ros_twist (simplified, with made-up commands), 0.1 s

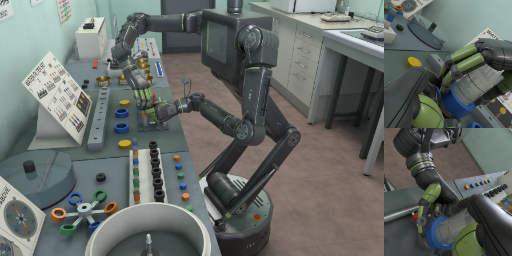R 413 -39 888, 0 -1 -100, -33 94 -1, 51, tips 13 13 124, 21 79 125, 4 78 126, -12 71 121, -28 73 109. L 407 -37 859, 62 -76 -22, -77 -63 0, 28, tips 14 -19 124, 15 -79 125, 6 -45 63, -10 -42 57, -22 -42 51. Base. Camera 747 1131 1409, -38 -80 -47, -90 43 1

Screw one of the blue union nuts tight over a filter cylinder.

right_twist: {linear: {x: 0.000, y: 0.000, z: 0.000}, angular: {x: 0.00, y: -0.03, z: -1.45}}
right_gripper: {position: 0.036}
right_thumb: {thumb_x: 0.000, thumb_y: 0.000, thumb_z: 0.000}
right_index: {index_x: 0.000, index_y: 0.000, index_z: 0.000}
right_middle: {middle_x: 0.000, middle_y: 0.000, middle_z: 0.000}
right_ring: {ring_x: 0.000, ring_y: 0.000, ring_z: 0.000}
right_little: {little_x: 0.000, little_y: 0.000, little_z: 0.000}
left_twist: {linear: {x: 0.000, y: 0.000, z: 0.000}, angular: {x: 0.00, y: 0.00, z: 0.00}}
left_gripper: {position: 0.013}
left_thumb: {thumb_x: 0.000, thumb_y: 0.000, thumb_z: 0.000}
left_index: {index_x: 0.000, index_y: 0.000, index_z: 0.000}
left_middle: {middle_x: 0.000, middle_y: 0.000, middle_z: 0.000}
left_ring: {ring_x: 0.000, ring_y: 0.000, ring_z: 0.000}
left_little: {little_x: 0.000, little_y: 0.000, little_z: 0.000}
cmd_vel: {linear: {x: 0.000, y: 0.000}, angular: {z: 0.00}}
